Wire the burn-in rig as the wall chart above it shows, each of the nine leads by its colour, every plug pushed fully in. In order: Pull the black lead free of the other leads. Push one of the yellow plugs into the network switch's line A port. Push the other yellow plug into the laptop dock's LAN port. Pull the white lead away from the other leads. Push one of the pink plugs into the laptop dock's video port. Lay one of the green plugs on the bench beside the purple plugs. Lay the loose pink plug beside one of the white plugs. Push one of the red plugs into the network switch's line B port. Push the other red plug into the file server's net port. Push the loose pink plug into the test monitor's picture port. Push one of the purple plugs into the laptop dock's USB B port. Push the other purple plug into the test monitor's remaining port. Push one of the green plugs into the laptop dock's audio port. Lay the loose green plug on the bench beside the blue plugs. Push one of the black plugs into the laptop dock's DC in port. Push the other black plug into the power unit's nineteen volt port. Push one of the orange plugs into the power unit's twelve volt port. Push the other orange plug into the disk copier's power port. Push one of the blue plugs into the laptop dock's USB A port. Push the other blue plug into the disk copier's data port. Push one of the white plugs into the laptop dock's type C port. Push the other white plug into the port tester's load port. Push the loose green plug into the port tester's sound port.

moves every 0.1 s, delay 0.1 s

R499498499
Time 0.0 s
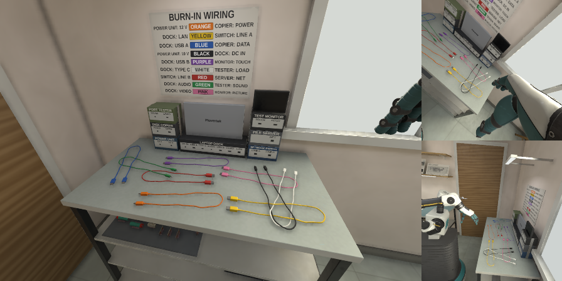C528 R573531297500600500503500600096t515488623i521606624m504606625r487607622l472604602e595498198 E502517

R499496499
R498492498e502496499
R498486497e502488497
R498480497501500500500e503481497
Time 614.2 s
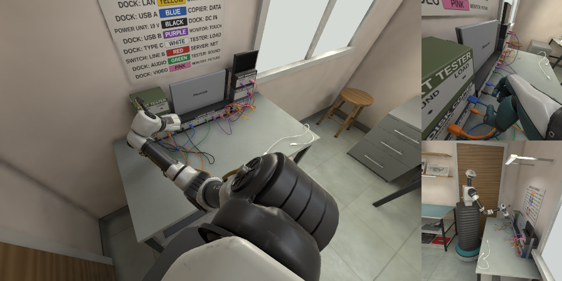C549 R455640391473587542582497557011t517529606i518565607m506544574r490540566l479539560e497625302 E444548

R533513483499478501500
R519516488499480502500
R507515491499485501500
R501511493499491501500
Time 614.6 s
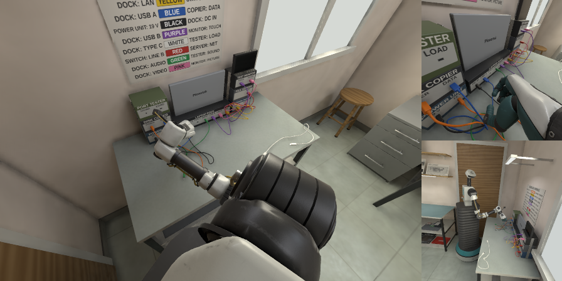C549 R466647384461587531561499579011t517529606i518565607m506544574r490540566l479539560e524631299 E444548

R499505495500495500500
R499501498500498500500
R500499499
hold
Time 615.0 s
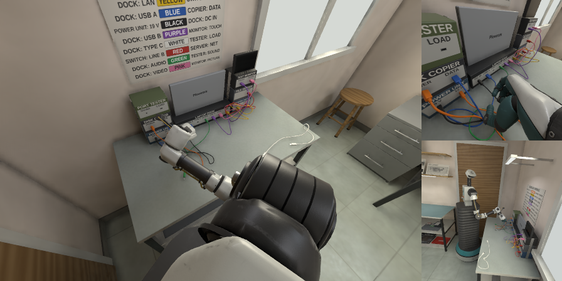C549 R466649383459587527555500583011t517529606i518565607m506544574r490540566l479539560e530631297 E444548

B500499499
B497495490
B492486474
B488479459
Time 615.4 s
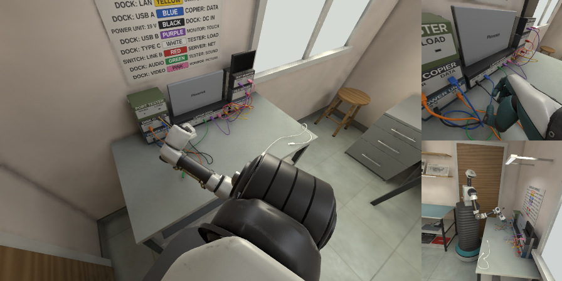C549 R467649383459587528556500583011t517529606i518565607m506544574r490540566l479539560e530631298 E444548

B487476455
B488479460
B492486474
hold
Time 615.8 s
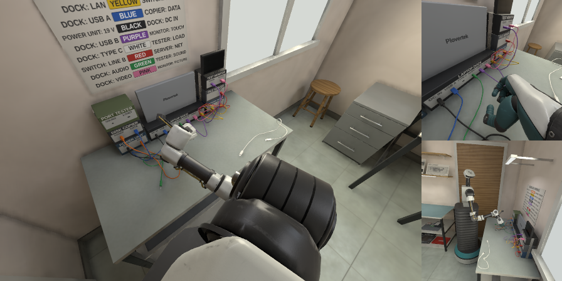C549 R465650383458587527556501583011t517529606i518565607m506544574r490540566l479539560e527631296 E444548

hold
hold
hold
hold
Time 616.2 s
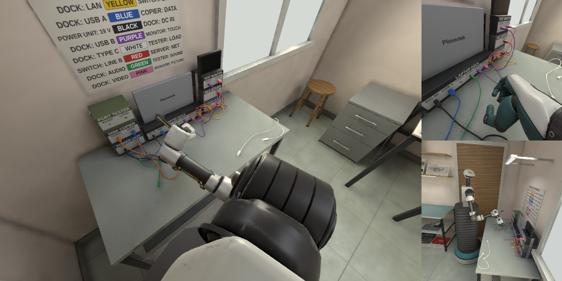C549 R466649383459587528556500583011t517529606i518565607m506544574r490540566l479539560e530631298 E444548

hold
hold
hold
hold
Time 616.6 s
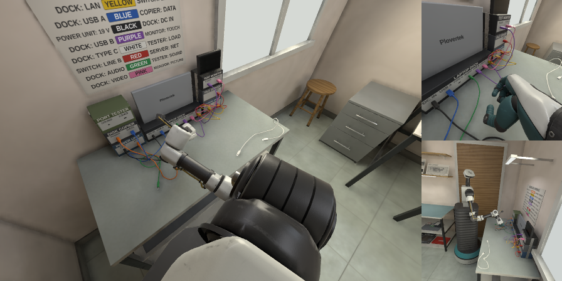C549 R466650383459587527556500583011t517529606i518565607m506544574r490540566l479539560e530631297 E444548

hold
R504500500497497500500
R510503501494494501500
R517505500490489502500
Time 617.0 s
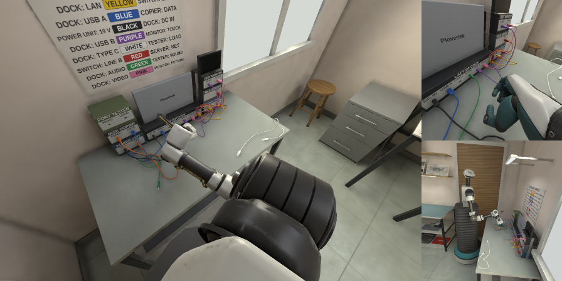C549 R467650383458587524553503585011t517529606i518565607m506544574r490540566l479539560e532630298 E444548

R521507499486486502500
R525508498483483501500
R527509498481481500500
R528508498480481500500
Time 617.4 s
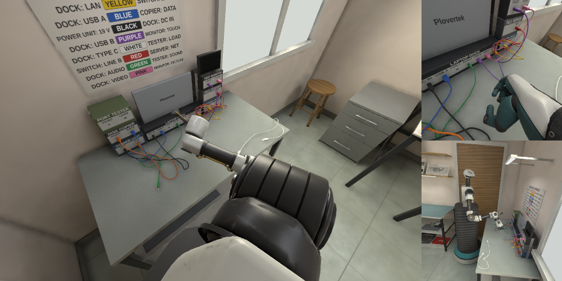C549 R476654382454589496534522591011t517529606i518565607m506544574r490540566l479539560e552618311 E444548

R529507498481482500500
R530507499482483501500
R531506500485483502500
R532504501488484503500
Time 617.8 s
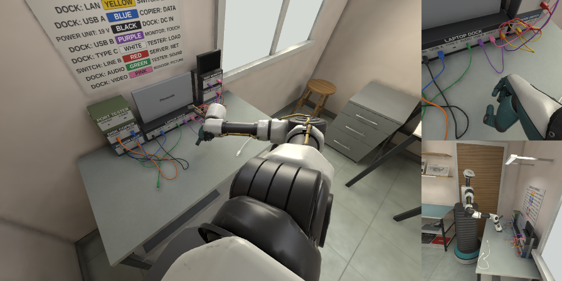C549 R488658380459582461510547588011t517529606i518565607m506544574r490540566l479539560e569587328 E444548

R532503502489485503500
R532502503492485504500
R531500503496486506500
R530498504499486506500
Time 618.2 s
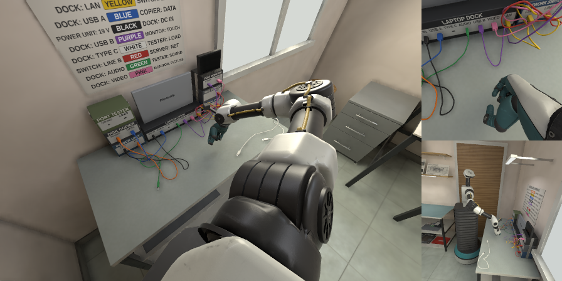C549 R502660380465573442488558581011t517529606i518565607m506544574r490540566l479539560e567565336 E444548

R530497504500486506500
R531497502501485507500
R534496503504483509500
R535495504507483510500
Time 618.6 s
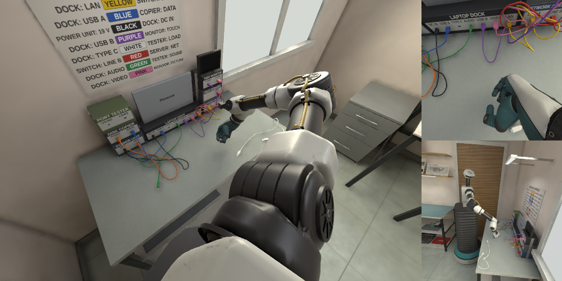C549 R516660383471571436466555576011t517529606i518565607m506544574r490540566l479539560e565561338 E444548

R537495504510481511500
R539496503513479512500
R538501500516478513500
R534506498518478514500
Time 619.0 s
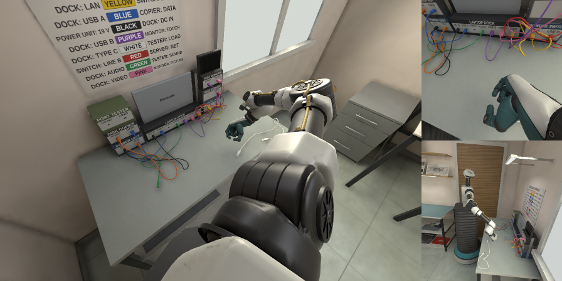C549 R532660386476576440438535570011t517529606i518565607m506544574r490540566l479539560e567565336 E444548

R526512495517480513500
R515516491515484510500
R507516490512488508500
R502511492509491505500
